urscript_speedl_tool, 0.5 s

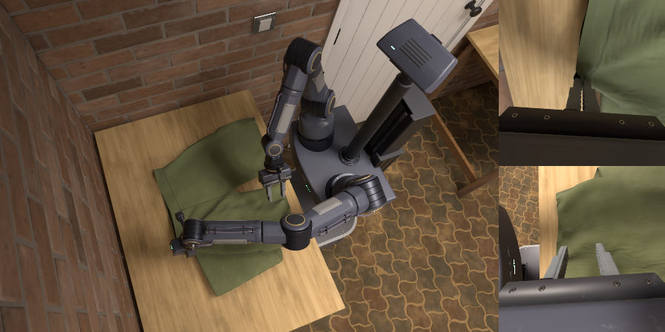R 184 1344 447, 15 82 -55, -93 -7 -36, 43. L -150 1385 246, -22 97 -8, 90 24 36, 3. Base. Camera 1448, 6 92 39, 100 -6 0

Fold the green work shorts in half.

speedl(in_tool([0.111, -0.069, 0.117, 0.07, 0.11, 0.05]), a=5) # right
rq_move(156) # right
speedl(in_tool([-0.001, 0.000, 0.000, 0.00, 0.00, 0.00]), a=5) # left
rq_move(254) # left
set_base([0.000, 0.000, 0.000])
